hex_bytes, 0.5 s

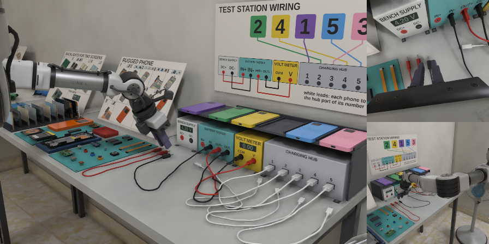R -62 356 1019, 38 87 32, 64 1 -77, 18. Camera 407, 0 27 96, 100 1 0

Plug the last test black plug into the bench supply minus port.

7478069397AE809855D58
